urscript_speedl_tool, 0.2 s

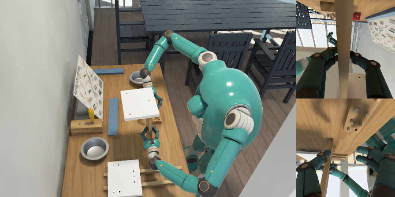R 74 1157 1136, 25 78 -58, 91 2 41, 61, tips 0 -46 145, 12 32 134, -12 32 133. L 46 1140 959, -14 -1 99, -99 1 -14, 11, tips 0 13 144, 12 -15 146, -12 -15 146. Base. Camera 1283, 2 68 73, 100 -4 0

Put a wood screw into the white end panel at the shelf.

speedl(in_tool([0.137, 0.100, -0.025, -0.10, 1.00, -0.17]), a=5) # right
rq_move(165) # right
set_thumb([0.000, 0.026, -0.032]) # right
set_index([0.000, -0.033, 0.003]) # right
set_middle([0.000, -0.037, 0.003]) # right
speedl(in_tool([0.000, 0.000, 0.000, 0.00, 0.00, 0.00]), a=5) # left
rq_move(255) # left
set_thumb([0.000, 0.000, 0.000]) # left
set_index([0.000, 0.000, 0.000]) # left
set_middle([0.000, 0.000, 0.000]) # left
set_base([0.000, 0.000, 0.00])
